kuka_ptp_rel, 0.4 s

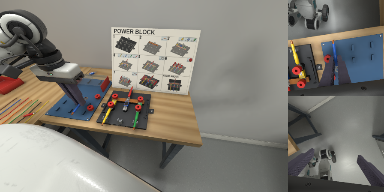R joints 143 68 -106 113 -59 112 -110, 331 -328 185, 0 0 -100, -36 -93 0, 128. L joints -24 81 51 132 -77 115 56, 269 391 59, 0 -1 -100, -28 96 -1, 10. Torso joints 274. Base. Camera 143 35 365, 63 30 -71, 43 -90 0

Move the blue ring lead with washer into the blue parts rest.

L: PTP_REL {A1 -12.83, A2 -4.01, A3 11.09, A4 -1.02, A5 -3.82, A6 0.07, A7 -6.29}
L: GRIP(0.0)
